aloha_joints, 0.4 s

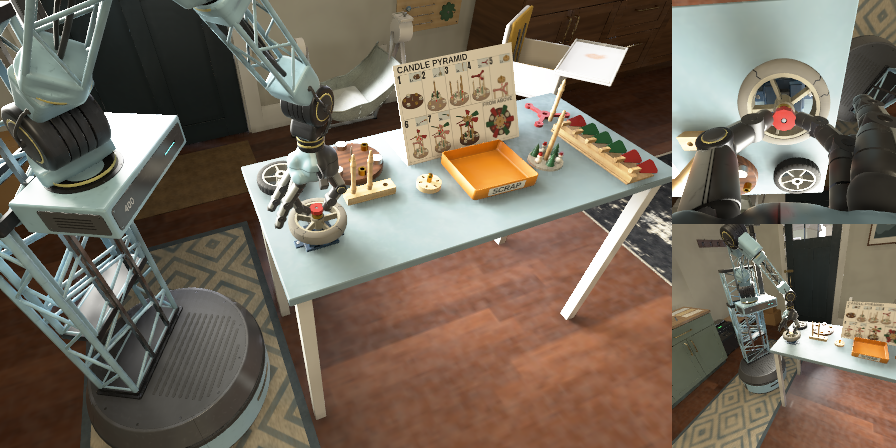R joints 27 38 47 130 -55 35 -139, 531 111 117, 0 -1 -100, -93 -37 0, 26, tips 0 -26 175, 30 98 175, 0 24 177, -30 106 171. Torso joints 544. Base. Camera 696 -635 803, -11 70 -70, 99 13 -3
[0.465, 0.669, 0.828, 2.273, -0.955, 0.602, -2.422, 0.17, 0.000, -0.026, 0.175, 0.030, 0.098, 0.175, 0.000, 0.024, 0.177, -0.030, 0.106, 0.171, 0.544, 0.000, 0.000, 0.000]

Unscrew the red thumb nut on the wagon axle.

[0.457, 0.662, 0.813, 2.275, -0.943, 0.584, -2.365, 0.19, 0.000, -0.027, 0.175, 0.030, 0.098, 0.176, 0.000, 0.025, 0.177, -0.030, 0.106, 0.171, 0.544, 0.000, 0.000, 0.000]
